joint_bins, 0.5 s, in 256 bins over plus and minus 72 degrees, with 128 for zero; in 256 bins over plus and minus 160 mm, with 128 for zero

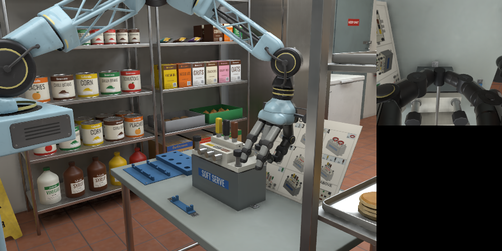R joints 6 59 -46 89 49 59 123, 651 -410 198, -5 8 -100, -98 21 7, 11, tips 0 -18 175, 30 94 176, 0 16 177, -30 96 176. Torso joints 615. Base. Camera -203 -892 527, 69 68 -23, 70 -72 -3

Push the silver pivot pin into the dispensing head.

124 127 127 131 127 125 130 0 128 128 128 128 128 128 128 128 128 128 128 128 128 128 128 128
